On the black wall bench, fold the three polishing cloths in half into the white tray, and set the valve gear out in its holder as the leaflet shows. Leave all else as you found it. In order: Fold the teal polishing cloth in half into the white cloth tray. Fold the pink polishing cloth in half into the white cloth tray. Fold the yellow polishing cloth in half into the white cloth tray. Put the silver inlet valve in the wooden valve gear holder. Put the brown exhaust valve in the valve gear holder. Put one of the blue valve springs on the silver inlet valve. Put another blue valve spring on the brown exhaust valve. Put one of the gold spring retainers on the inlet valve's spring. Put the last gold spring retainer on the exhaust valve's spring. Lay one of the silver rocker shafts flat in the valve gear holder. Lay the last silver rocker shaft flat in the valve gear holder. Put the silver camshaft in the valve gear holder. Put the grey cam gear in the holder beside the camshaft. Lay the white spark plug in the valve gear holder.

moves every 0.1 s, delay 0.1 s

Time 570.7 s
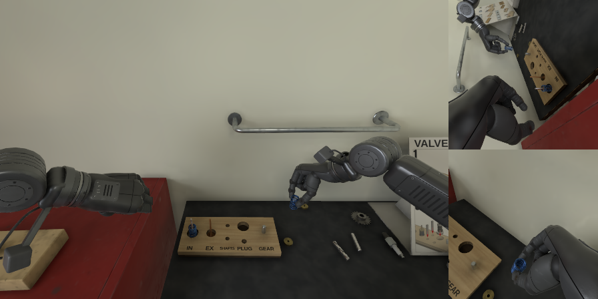C528 R544596358467594491474500597009t515529624i515562625m507544566r490541559l478541554e609570274 L449583337497582557400500495009t515470624i515436626m507456574r490460566l479461560e367559264 E509520

R466497493500491500500
R467497494500491500500
R467497494500491500500
R468496494500491500500
R467496493500491500500
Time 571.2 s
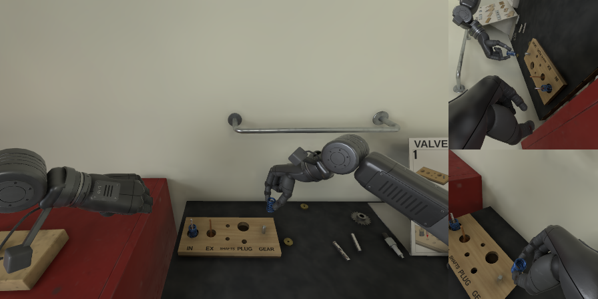C528 R528595355469594486459500591009t515529624i515562625m507544566r490541559l478541554e601569280 L449583337497582557400500495009t515470624i515436626m507456574r490460566l479461560e367559264 E509520

R467496493500491501500
R467497493500491501500
R467497493500491500500e480497512
R467497494501491500500e479495512
R467496494501491500500
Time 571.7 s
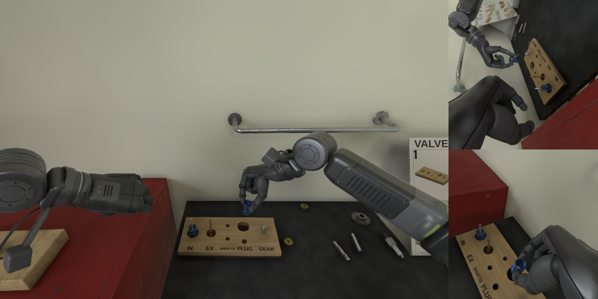C528 R511594352471594481446501584009t515529624i515562625m507544566r490541559l478541554e592569286 L449583337497582557400500495009t515470624i515436626m507456574r490460566l479461560e367559264 E509520

R467497494500491501500
R467498494500492501500
R468503496500495500500
R469506498
R475507499
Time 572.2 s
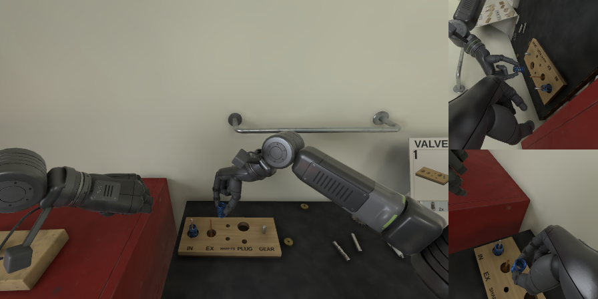C528 R495594351474594478436500576009t515529624i515562625m507544566r490541559l478541554e581568291 L449583337497582557400500495009t515470624i515436626m507456574r490460566l479461560e367559264 E509520

R482505499
R491503499
hold
hold
hold
hold
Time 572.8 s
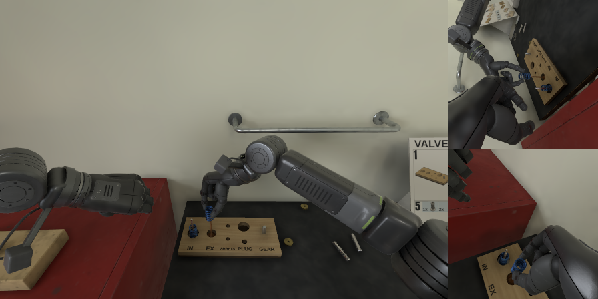C528 R488597351474594478436500577009t515529624i515562625m507544566r490541559l478541554e575569293 L449583337497582557400500495009t515470624i515436626m507456574r490460566l479461560e367559264 E509520

hold
R502498499
hold
Rt501507498i500496499
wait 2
R501501499
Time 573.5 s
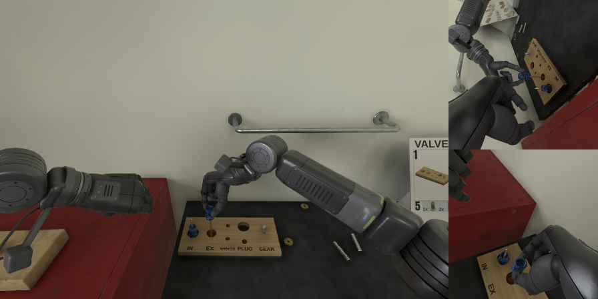C528 R488596351474594478436500577008t515530624i515563625m507544567r490541559l478541554e575569293 L449583337497582557400500495009t515470624i515436626m507456574r490460566l479461560e367559264 E509520

R501504499t501505499i501494499
R501508499
R500510499
R500511499
R500512499
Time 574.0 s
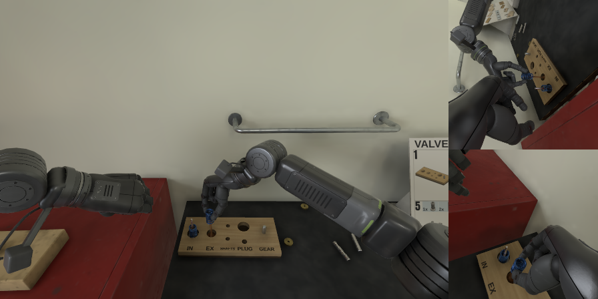C528 R488600351474594478436500577009t516530624i515563626m507544567r490541559l478541554e575571293 L449583337497582557400500495009t515470624i515436626m507456574r490460566l479461560e367559264 E509520

R501511499
R501511499e501504499
R501511499e501504499
R500511499e500505499
R500509499
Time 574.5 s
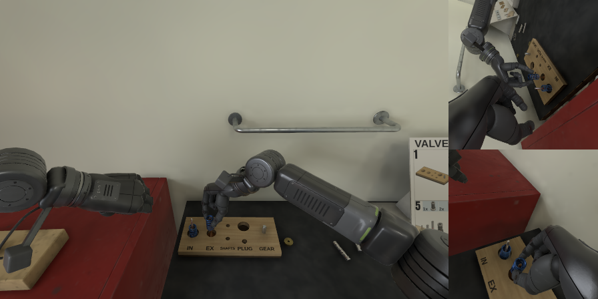C529 R488606351474594478436500577009t516530624i515563626m507544567r490541559l478541554e575573292 L449583337497582557400500495009t515470624i515436626m507456574r490460566l479461560e367559264 E509520

R501506499t499505499i501494498
R501502499
hold
hold
R500499499
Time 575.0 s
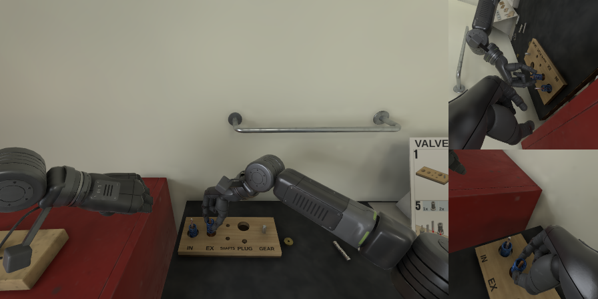C529 R488609351474594478436500577009t515529624i516562625m507544567r490541559l478541554e575575292 L449583337497582557400500495009t515470624i515436626m507456574r490460566l479461560e367559264 E509520

R500501499
R501502499
R501503499
R501504499
R501504499
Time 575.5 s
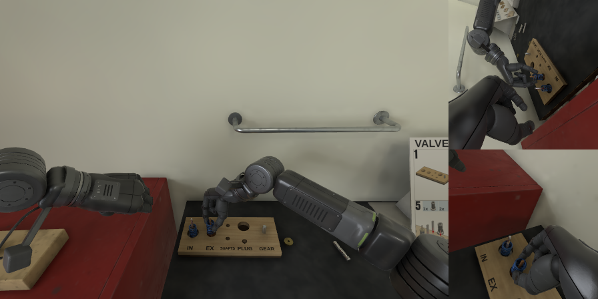C529 R488610351474594478436500577009t515529624i516562625m507544567r490541559l478541554e575576292 L449583337497582557400500495009t515470624i515436626m507456574r490460566l479461560e367559264 E509520

R501504499
R501503499
R501504499
R500503499
R500503499t501506499
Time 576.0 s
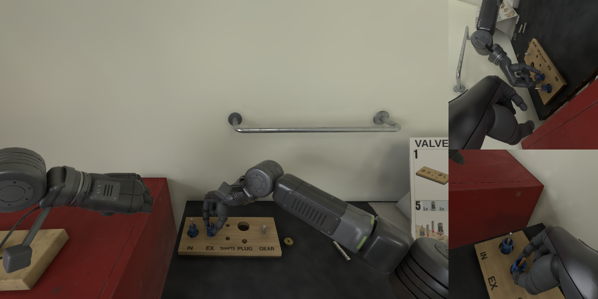C529 R488613351474594478436500577009t515529624i516562625m507544567r490541559l478541554e575577292 L449583337497582557400500495009t515470624i515436626m507456574r490460566l479461560e367559264 E509520

hold
R501500499
hold
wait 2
R502499499
hold
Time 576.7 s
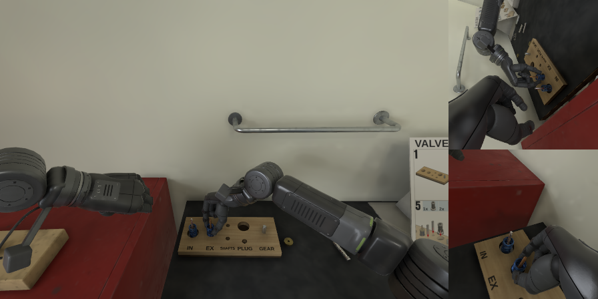C529 R488614351474594478436500577009t515530624i516562625m507544567r490541559l478541554e575578291 L449583337497582557400500495009t515470624i515436626m507456574r490460566l479461560e367559264 E509520

hold
hold
Rt501504499i500496499
Rt500501500i500499500
Rt500499500i500501500
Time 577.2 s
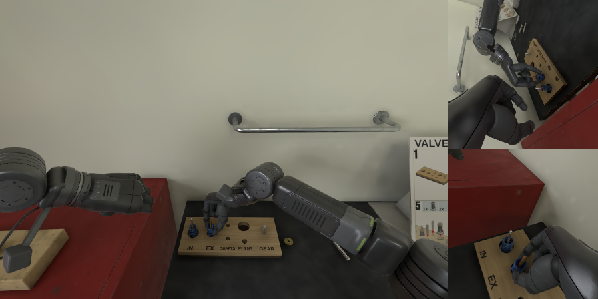C529 R488614351474594478436500577009t515529624i515562625m507544567r490541559l478541554e575578291 L449583337497582557400500495009t515470624i515436626m507456574r490460566l479461560e367559264 E509520

Rt500499500i500501500
Rt500498500i500502500
Rt500498500i500502500
Rt500495500i500506500m500500501r500500501l500500501
Rt500495500i500507500m500500502r500499503l500498503
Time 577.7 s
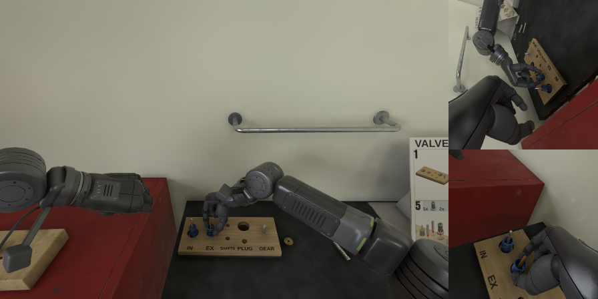C529 R488614351474594478436500577013t515527625i516565626m507545567r490541559l478541554e575578291 L449583337497582557400500495009t515470624i515436626m507456574r490460566l479461560e367559264 E509520

Rt500496500r500499505l500499504
Rm499499505r500499505l501499503
Rm499499505r500500502l501499502
Rm500499505r500500502l500500501
Rm500500502l500500501
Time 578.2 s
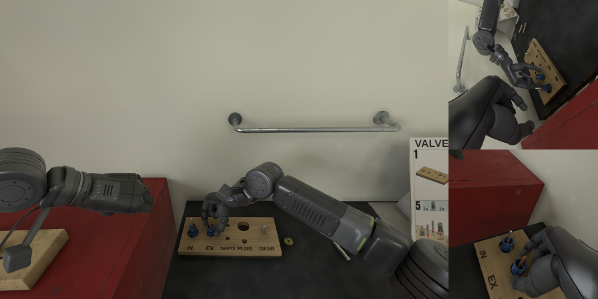C529 R488614351474594478436500577021t515522625i516572626m506543572r490540565l479539558e575578291 L449583337497582557400500495009t515470624i515436626m507456574r490460566l479461560e367559264 E509520

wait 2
R501491499
R501483499
R501471499m500500501
R501466498
R506467498500502500500
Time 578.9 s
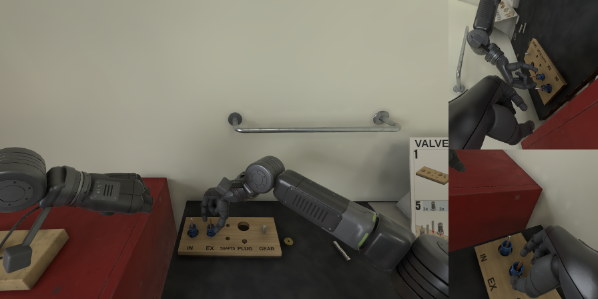C529 R488608351474594478436500577021t515522625i516572626m506543574r490540566l478539559e575575292 L449583337497582557400500495009t515470624i515436626m507456574r490460566l479461560e367559264 E509520

R512474497500504500500e511484499
R523484497500508500500
R531494495500511500500
R537500494500513500500
R537501494500514500500
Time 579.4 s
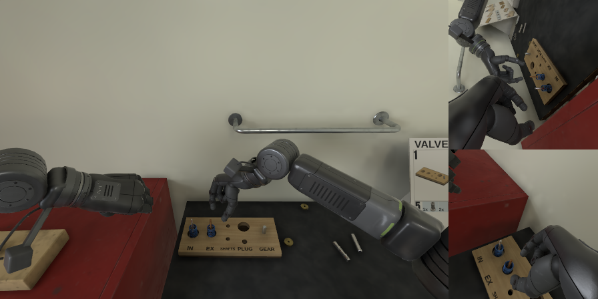C528 R496598350472594481444500583021t515522625i516572626m506543574r490540566l478539559e583570290 L449583337497582557400500495009t515470624i515436626m507456574r490460566l479461560e368559264 E509520

R537501494500514500500
R537501494500514500500
R537501495500513500500
R537501495500513500500e527498483
R536501495500513500500e526497482
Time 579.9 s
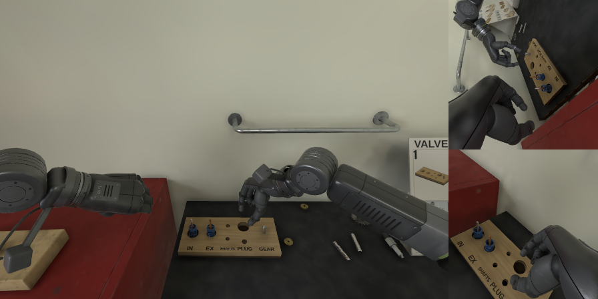C528 R514599348468594488465500594021t515522625i516572626m506543574r490540566l478539559e598571282 L449583337497582557400500495009t515470624i515436626m507456574r490460566l479461560e367559264 E509520

R536501494500514500500
R536500494500514500500
R536502494500513500500
R531509496500510500500
R525517497500507500500
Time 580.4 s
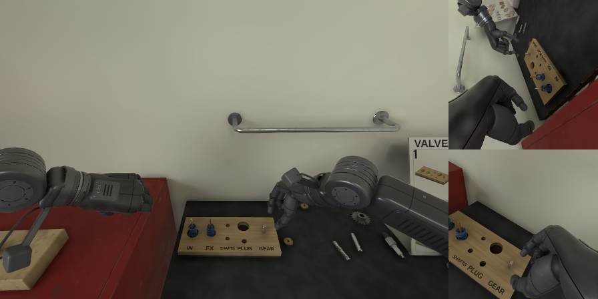C528 R531600346466594496488499599021t515522625i516572626m506543574r490540566l478539559e610570272 L449583337497582557400500495009t515470624i515436626m507456574r490460566l479461560e367559264 E509520

R519526498
R515530498
R511528498
R508521499
R504511499500501500500
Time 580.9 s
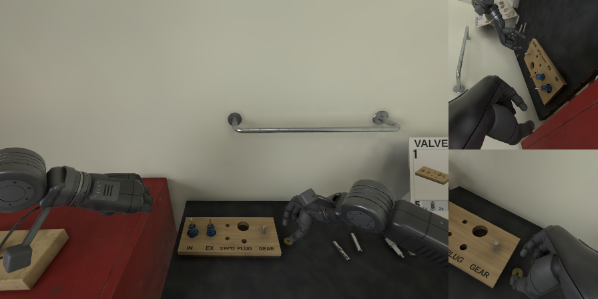C528 R540612345466594498494500600021t515522625i516572626m506543574r490540566l478539559e615576266 L449583337497582557400500495009t515470624i515436626m507456574r490460566l479461560e367559264 E509520

hold
hold
hold
hold
R501502499e500497501
R501505500
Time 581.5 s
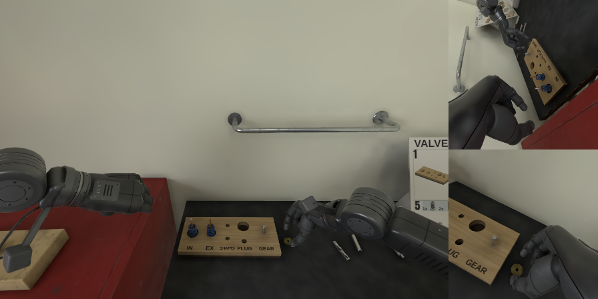C528 R541615345466594498495500600021t515522625i516572626m506543574r490540566l478539559e615577265 L449583337497582557400500495009t515470624i515436626m507456574r490460566l479461560e367559264 E509520

R501508500
R500510500
R500509499
R501507499
R501503499500500500500
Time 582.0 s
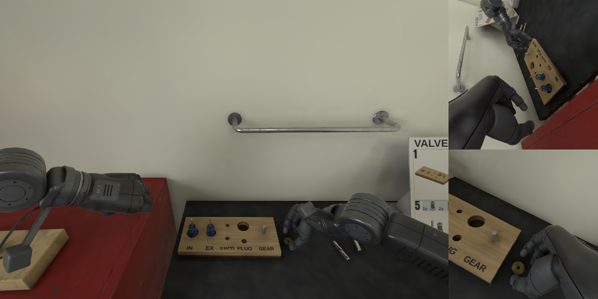C528 R541619345466594498495500600021t515522625i516572626m506543574r490540566l478539559e615578265 L449583337497582557400500495009t515470624i515436626m507456574r490460566l479461560e367559264 E509520

hold
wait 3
R500500499
R500501499
hold
R501501500
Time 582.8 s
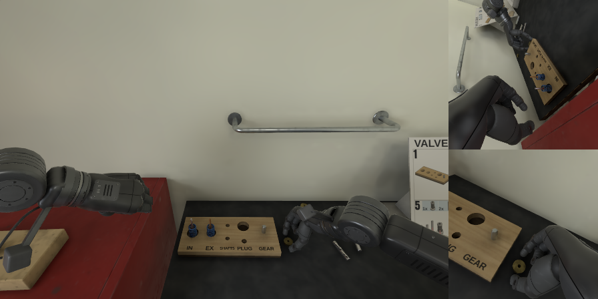C528 R541621345466594498495500600021t515522625i516572626m506543574r490540566l478539559e615579265 L449583337497582557400500495009t515470624i515436626m507456574r490460566l479461560e367559264 E509520

hold
R500499499
hold
hold
Rt500499500
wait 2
R501499499t500501500i499499500
Rt500505500i499495500
Ri500494500
Rt500505500i500494500
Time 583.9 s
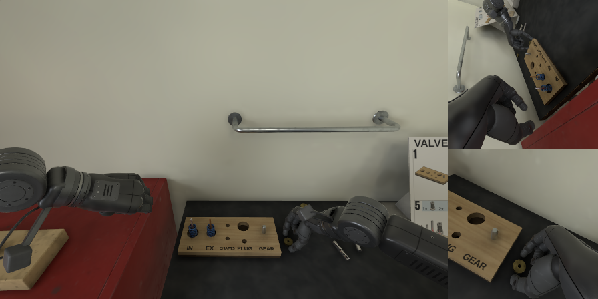C528 R541621345466594498495500600019t515523625i515571626m506543574r490540566l478539559e615579265 L449583337497582557400500495009t515470624i515436626m507456574r490460566l479461560e367559264 E509520

Rt500505500i500494500
Rt500505500
Rt500503499i500496499
Rt500507498i501493498m500500498r500500498l500500499
Rt500506498m500500497r500500497l501500497
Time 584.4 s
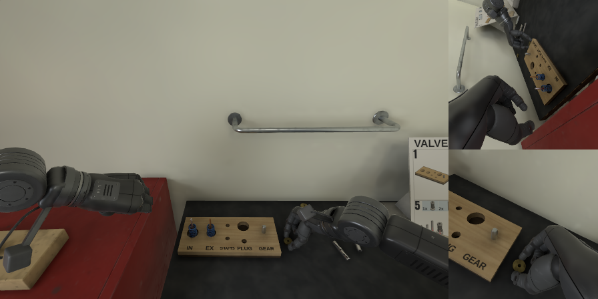C528 R541621345466594498495500600010t515528625i515564626m506543574r490540566l478539559e615579265 L449583337497582557400500495009t515470624i515436626m507456574r490460566l479461560e367559264 E509520

Rt500505499i501495499m500500497r500500497
Rm500500497r500500497l501500498
Rm500500497r500501498l500501498
Rm500500497
hold
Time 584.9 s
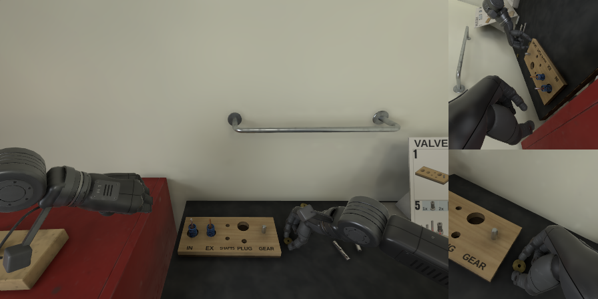C528 R541621345466594498495500600010t515528624i516563626m506543570r490540562l479540556e615579265 L449583337497582557400500495009t515470624i515436626m507456574r490460566l479461560e367559264 E509520

hold
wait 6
R500493499
R500487499
R500478499
R501473499i500498500r500500499
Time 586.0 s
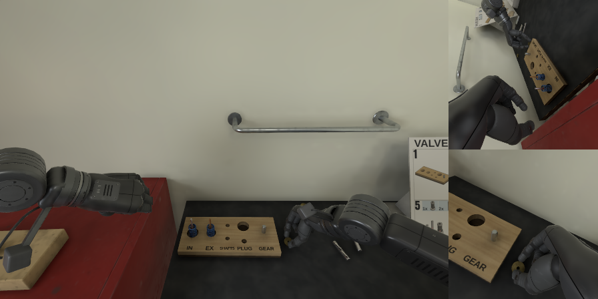C528 R541619345466594498495500600005t515532624i516560625m506543568r490541561l479540555e615578265 L449583337497582557400500495009t515470624i515436626m507456574r490460566l479461560e367559264 E509520

R501469499t500501500
R500474499t499498501i499502501m500500506r500499505l500499505
R500485499t500502500i500498499m500500505r500499505l500499504
Rt500500501i500502500m500500505l500499504
hold
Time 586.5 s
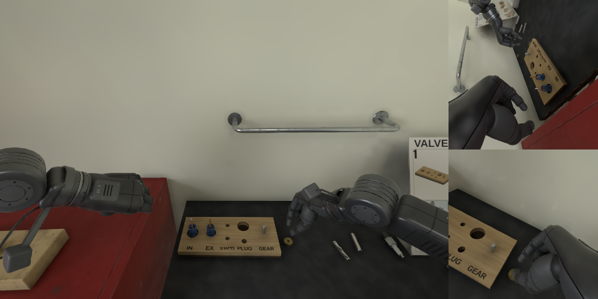C528 R541607345466594498495500600003t515532624i516559625m506543573r490540565l479539558e615574266 L449583337497582557400500495009t515470624i515436626m507456574r490460566l479461560e367559264 E509520

hold
Rt500498501i499505502
Rt499487502i498513502
Rt499471502i498529502
Rt501466499i499532499
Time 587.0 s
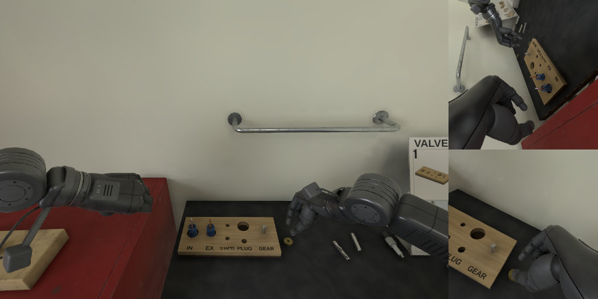C528 R541607345466594498495500600010t515529626i515565627m506543574r490540566l479539560e615574266 L449583337497582557400500495009t515470624i515436626m507456574r490460566l479461560e367559264 E509520

Rt501472497i500529496
Rt500481496i501516496
Ri501509497
Ri501504499
hold
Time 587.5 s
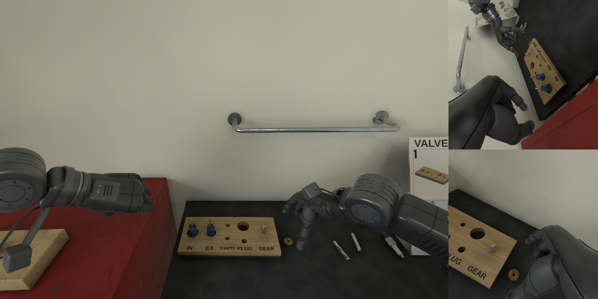C528 R541607345466594498495500600069t515490624i515603624m506543574r490540566l479539560e615574266 L449583337497582557400500495009t515470624i515436626m507456574r490460566l479461560e367559264 E509520

Rt500503501i500494502
R500499499500500499500t501504501
R500499499500500498500t501507501i500491501
R499500499501499496500t500506500
R499501499501499495500t500505500i500495500
